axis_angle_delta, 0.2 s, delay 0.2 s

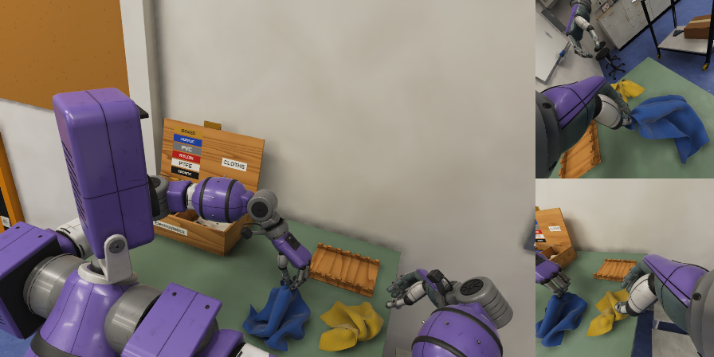R 425 -500 182, 0 64 -77, 100 -1 0, 30, tips 15 25 124, 21 69 125, 4 69 125, -12 69 121. L 439 -256 108, 0 0 -100, 10 100 0, 0, tips 15 -40 125, 21 -53 125, 4 -51 127, -12 -47 122. Base. Camera -280 -447 787, 83 32 -46, 39 -92 6

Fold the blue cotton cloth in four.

right position: 0.0 0.2 0.1; rotation: 0.96 -0.27 0.00 0.5; gripper: 2.9; thumb: 0.0 0.0 0.0; index: 0.0 0.0 0.0; middle: 0.0 0.0 0.0
left position: -0.2 0.4 1.2; rotation: 0.00 0.00 1.00 2.5; thumb: 0.1 -1.2 -0.5; index: -0.1 0.6 -0.2; middle: 0.0 0.5 -0.3; ring: 0.0 0.0 0.0
base: 0.0 0.0 0.0
